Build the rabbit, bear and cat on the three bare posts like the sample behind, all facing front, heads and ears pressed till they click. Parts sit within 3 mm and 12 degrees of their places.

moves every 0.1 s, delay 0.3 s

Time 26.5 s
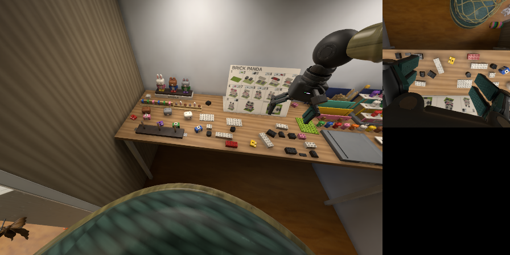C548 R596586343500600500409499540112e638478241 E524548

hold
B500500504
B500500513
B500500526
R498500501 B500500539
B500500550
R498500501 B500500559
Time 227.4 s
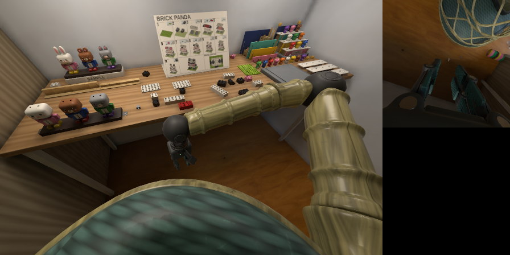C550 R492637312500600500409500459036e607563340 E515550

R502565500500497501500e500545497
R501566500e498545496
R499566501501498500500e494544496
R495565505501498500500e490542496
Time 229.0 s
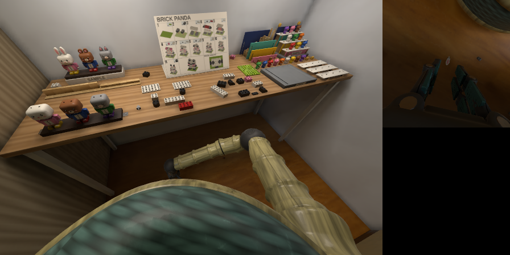C550 R470747330501600499414500448036e575630336 E515550

R498525502
R500511502
hold
hold
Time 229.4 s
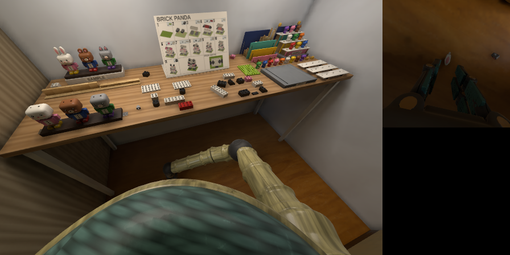C550 R465769333501600499415500448036e565643330 E515550

hold
R500507500
R500516500
R500523500e493514490
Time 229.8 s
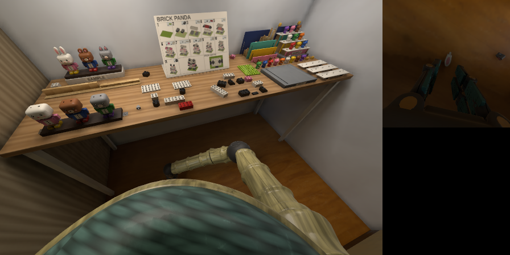C550 R465772334500600500414500448036e564645329 E515550

R499525501e493516488
R499521500
R500512500500500501472
R501505500
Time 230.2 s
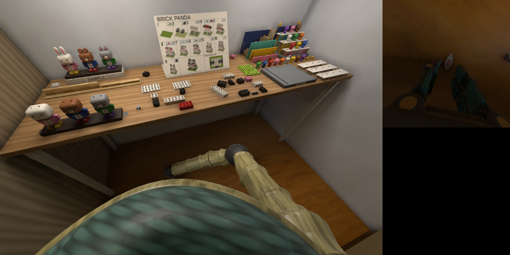C550 R465779334501600500414500448036e562648327 E515550

hold
hold
R500498500
R500491500
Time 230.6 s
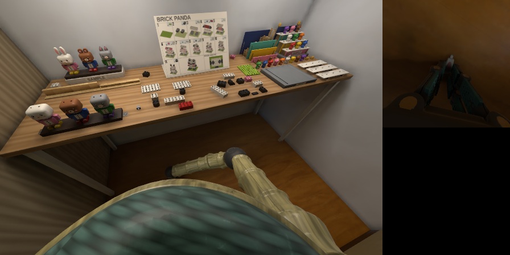C550 R465784334500600500414500448016e560652324 E515550

R500481500
R503463497e516480513
R508448493e525472517
R516440488e532467518
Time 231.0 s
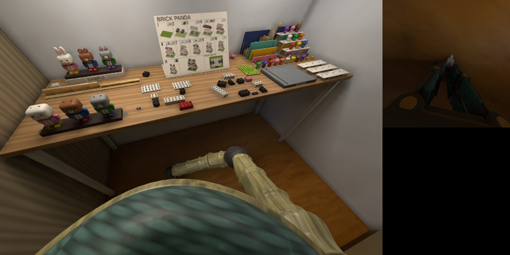C550 R465782334499600500414500448016e561651325 E515550

R523440482e536465516
R527440478e537465513
R528440477499500499500e536464511
R528441477e535464509
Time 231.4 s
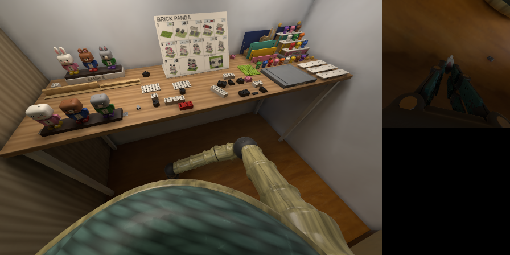C550 R470759330499600501414500448016e571640332 E515550

R528441478e533463507
R525439480e531463505
R522437482e528462504
R518435484499501499500e523459505
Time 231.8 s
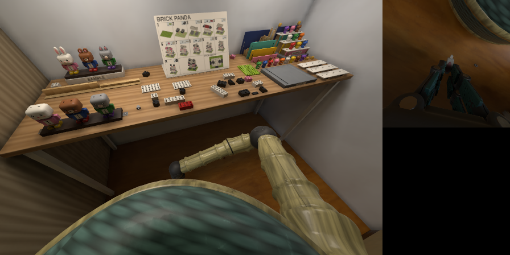C550 R481736322499600501414500448016e587624337 E515550

R514433488499502499500e519458505
R510433491499502499500e515459504
R505432495499503499500e511459504
R501431498499504499500e507458504
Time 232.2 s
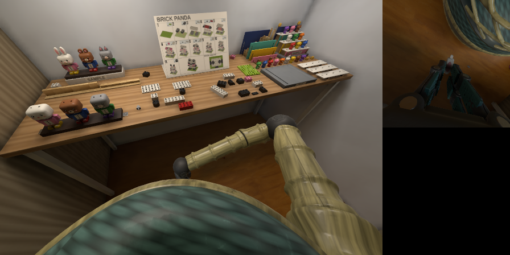C550 R491705313499600501414500449016e600607339 E515550

R499430500500505500500e506456503
R498431500500505500500e505456502
R497430500499505499500
R497430501499505499500e501457499
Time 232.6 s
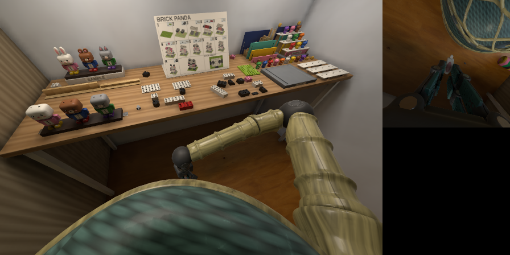C550 R493680311500600500412500452016e605589341 E515550

R497430501499505500500e502460496
R497431501499505500500e504458496
R497430501500505500500e502455494
R497431500500505500500e500458492
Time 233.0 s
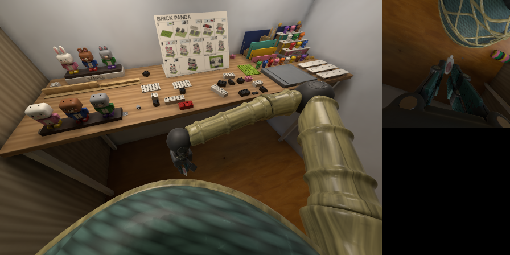C550 R492645312500600500408500460016e607568341 E515550

R497430501499505500500e501457490
R496430502499505500500e500458489
R494431504499505499500e498460490
R489434511500505500500e492462491
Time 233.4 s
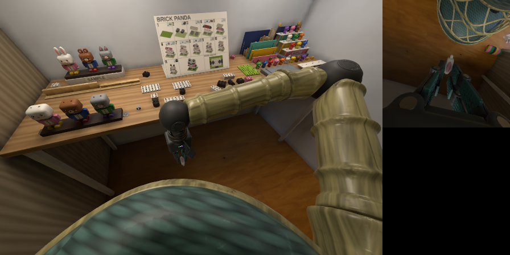C550 R491615312500600501406500467016e608551338 E515550

R482438521500505500500e486466494
R474450534500505500500e477476500
R466463545499505500500e469484506
R461477552500505500500e463492510
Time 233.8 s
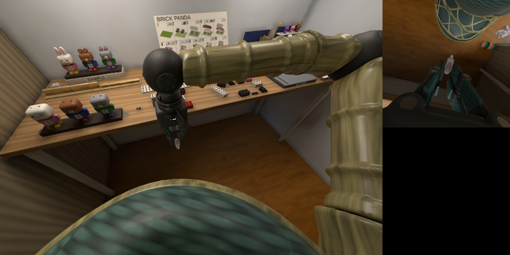C550 R488586315500600501404500474016e608533334 E515550

R459488555501505500500e460498512
R459494557501505500500e458501512
R458496559501505501500e457500510
R458497558501505501500e455501509
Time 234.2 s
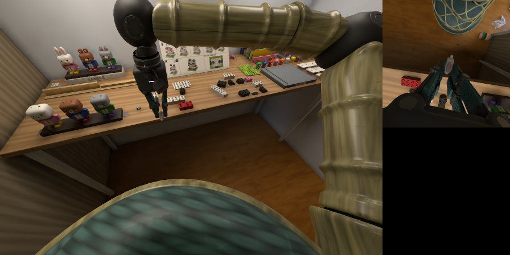C550 R476573332500600499402500480016e595526335 E515550

R458496558501505501500e452502508
R458497558502505501500e449503507
R458497557502504500500e446505505
R459502556502503500500e444507503
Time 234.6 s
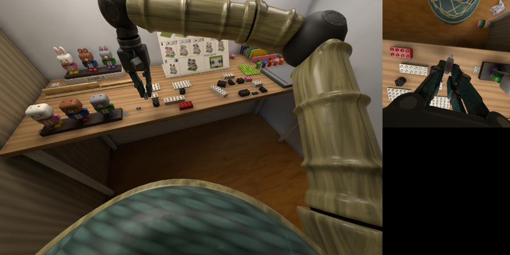C550 R456571359501600499401500488016e576526340 E515550

R462511554501503501500e446511502
R472529540e462518504
R483544524e481524506
R493541510e495521506
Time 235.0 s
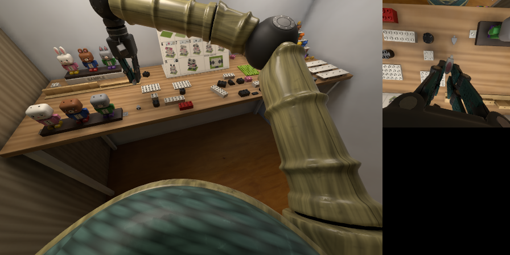C550 R441570380501600499400501493016e553529342 E515550

R498527503e502513504
R500512501e503506502
Re500503501
R500501500
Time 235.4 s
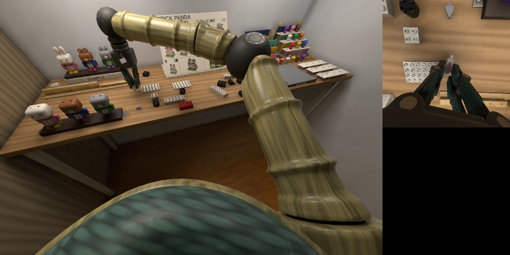C550 R432586392500600499400500495016e542537344 E515550

hold
R500500499500499500500
R496503497500495500500
R492507495500491500500
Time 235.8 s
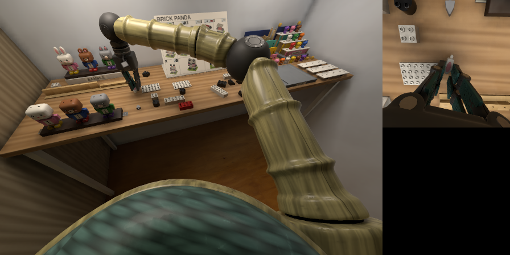C550 R432588392500600500400500495016e542539345 E515550

R491511495500489500500
R492513495500489500500e495510502
R495511497500493500500
R498508499500498500512
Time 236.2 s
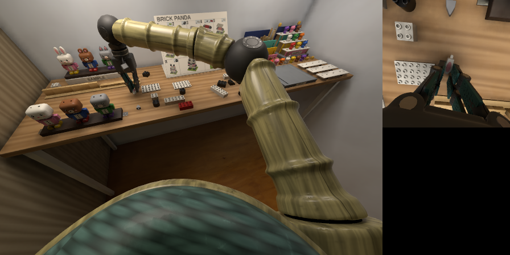C550 R430590391500600500401500488016e541539345 E515550

hold
hold
hold
R500498499500500500504
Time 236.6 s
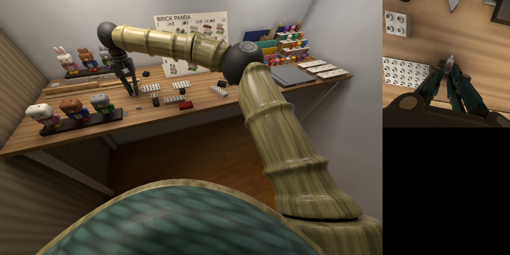C550 R428594390500600500403500478021e540542345 E515550

R500491499
R500482499
R503465496e501484496
R508454489e508479495
